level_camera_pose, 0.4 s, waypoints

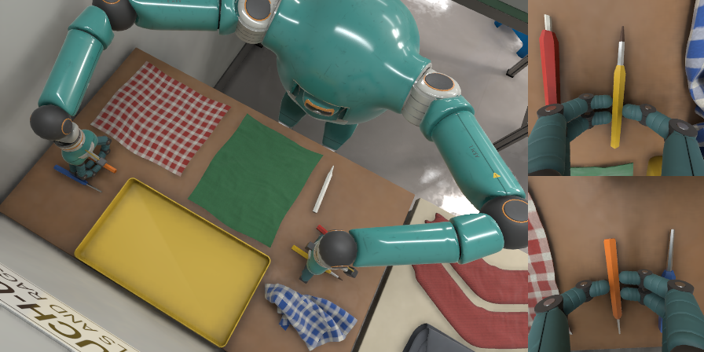R -390 870 319, 1 100 1, -51 1 -86, 11, tips 0 -16 129, 12 11 130, -12 13 130. L 183 871 67, -1 100 -1, -55 -1 -84, 11, tips 0 16 129, 12 -12 130, -12 -12 130. Base. Camera 1669, 6 95 32, 100 -7 0
R403718330501600501449501414011t500500500i500500500m500500500 L546718267499600499445499416011t500500500i500500500m500500500 B500500500

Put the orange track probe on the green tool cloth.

R403718330501600501449501414000t500503499i500497499m500497499 L546718267500600499445499416000t500497499i500503499m500503499
